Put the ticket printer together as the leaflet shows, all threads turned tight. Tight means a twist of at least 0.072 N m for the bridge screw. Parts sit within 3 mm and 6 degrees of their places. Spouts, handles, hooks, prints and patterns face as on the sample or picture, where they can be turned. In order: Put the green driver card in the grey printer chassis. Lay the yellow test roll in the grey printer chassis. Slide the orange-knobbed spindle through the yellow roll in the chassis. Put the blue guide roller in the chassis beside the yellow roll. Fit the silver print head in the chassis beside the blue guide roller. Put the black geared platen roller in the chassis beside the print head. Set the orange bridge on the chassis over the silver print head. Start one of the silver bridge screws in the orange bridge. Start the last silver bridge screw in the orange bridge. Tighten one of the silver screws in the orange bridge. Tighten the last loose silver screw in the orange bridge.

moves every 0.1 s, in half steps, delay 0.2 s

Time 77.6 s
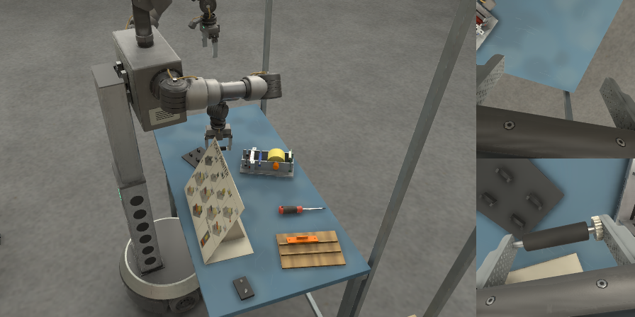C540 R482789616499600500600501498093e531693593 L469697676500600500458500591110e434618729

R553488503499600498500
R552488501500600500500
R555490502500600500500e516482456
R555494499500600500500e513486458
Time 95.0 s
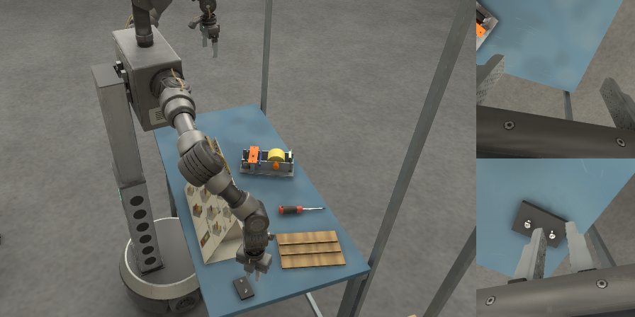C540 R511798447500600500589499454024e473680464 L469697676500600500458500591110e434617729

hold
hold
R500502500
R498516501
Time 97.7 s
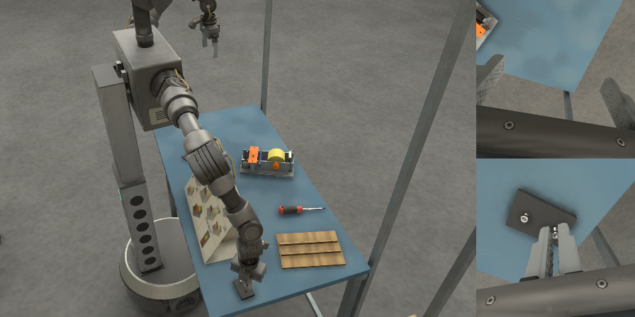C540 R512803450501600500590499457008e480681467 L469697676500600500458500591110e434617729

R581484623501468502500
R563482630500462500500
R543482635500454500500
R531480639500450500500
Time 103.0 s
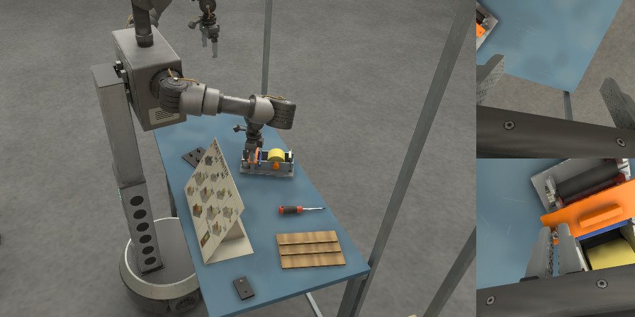C540 R518794603500600500529500596008e539698553 L469697677500600500458500591110e435617729

hold
hold
R498502501500500500500
hold
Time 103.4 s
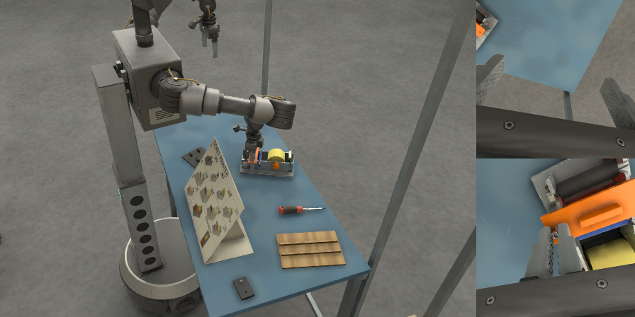C540 R518794603500600500529500596008e539698553 L469697676500600500458500591110e435617729

R499504503
R501504502
R503502501
R504502498
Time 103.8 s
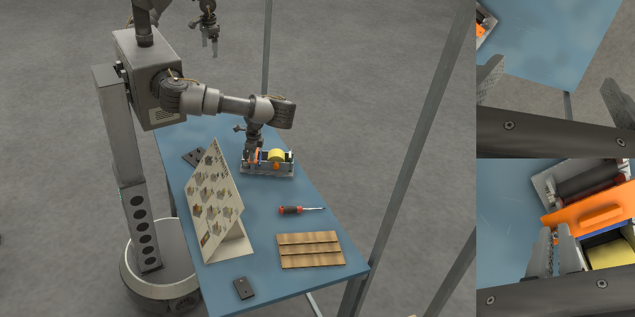C540 R518794603500600499529500596008e539698553 L469697676500600500458500591110e435617729

hold
R503504496
R502504495
R501504493
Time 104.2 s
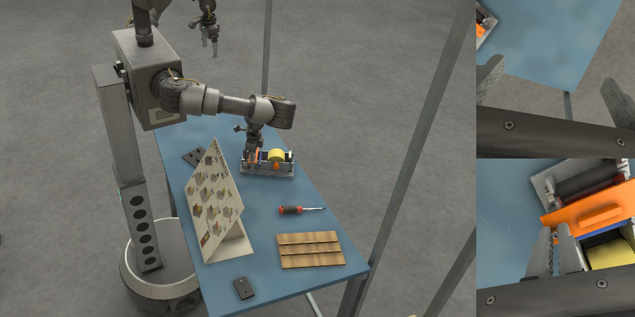C540 R518794603500600500529500596008e539698552 L469697677500600500458500591110e434617729

R500504491
hold
R497504495
hold
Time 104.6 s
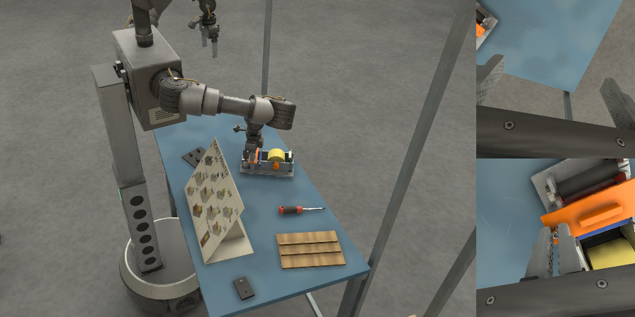C540 R518794602500600500529500596008e538698552 L469697677500600500458500591110e434617729

R495504498
hold
R494504501
R495504503
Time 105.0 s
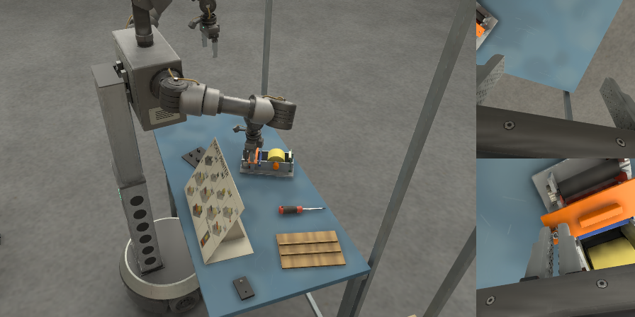C540 R517794602501600500529500596008e539698552 L469697677500600500458500591110e434617729

R496504504
R496502506
R500504504
R503504505
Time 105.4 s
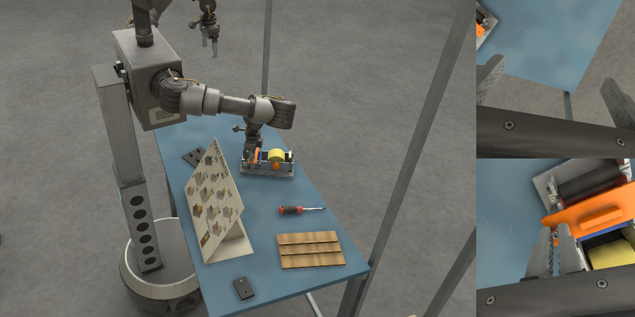C540 R517794603500600500529500596008e538698553 L469697676500600500458500591110e435617729

R506504504
R508502503
hold
R506502499
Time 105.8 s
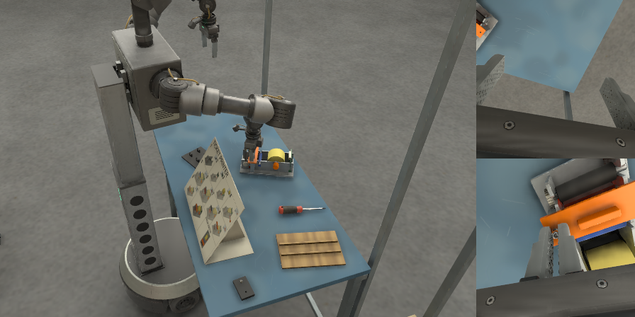C540 R517794603500600500529500596008e538698554 L469697676500600500458500591110e435617729

R502502499
R500502500
R500504500
R500504500
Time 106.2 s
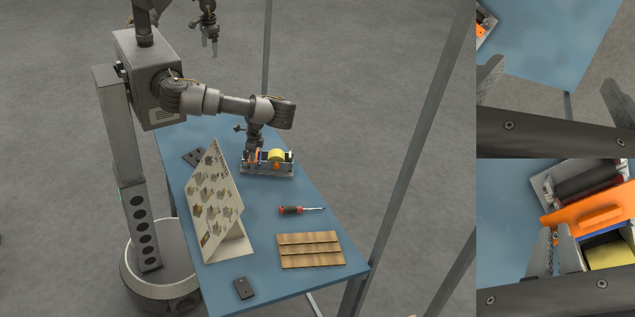C540 R518794603500600500529500596008e538698553 L469697677500600500458500591110e434617729

R500504500
R500504500
R500504500
R501504502
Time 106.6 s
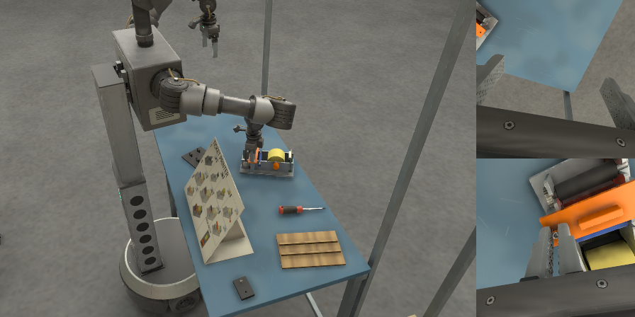C540 R518795603500600500529500596008e538699553 L469697676500600500458500591110e434617729

R501504502
R501504502
R501506502
R500506500
hold
R500504500
hold
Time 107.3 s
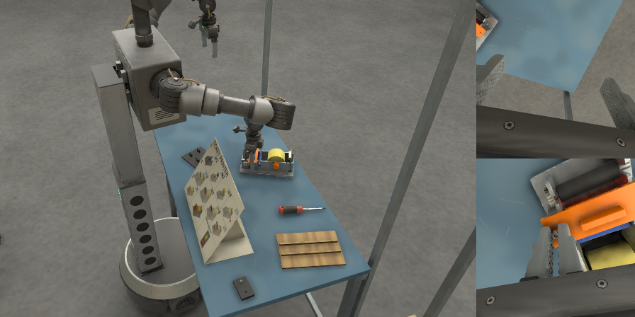C540 R518795603500600500529500596008e538699553 L469697677500600500458500591110e435617729

R500504500498500501500
hold
hold
R500502500
R500500500500500500500
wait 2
